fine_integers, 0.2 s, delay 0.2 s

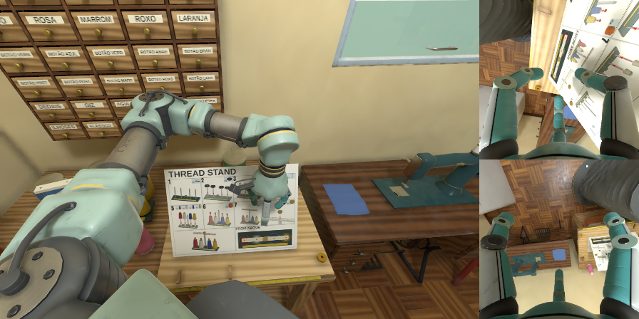R 336 -339 1405, 0 0 -100, 0 100 0, 142, tips 0 -82 147, 71 41 147, -71 41 147. L 410 177 1073, 0 1 -100, 10 99 1, 58, tips 0 37 147, 32 -18 146, -32 -19 147. Base. Camera 96 47 1534, 63 43 -65, 57 -82 0
33628,-33871,140494,-8,-31383,15,14210,0,-8185,14667,7072,4081,14673,-7073,4082,14673,41021,17670,107282,-1623,-31344,-101,5767,0,3671,14666,3188,-1812,14649,-3199,-1883,14654,0,0,0

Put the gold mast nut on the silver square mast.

33608,-33926,140465,-5,-31389,10,14210,0,-8180,14669,7068,4079,14675,-7068,4079,14675,45563,6655,104886,31,-31416,17,5752,0,3679,14664,3118,-1827,14653,-3211,-1881,14648,1,-1,0
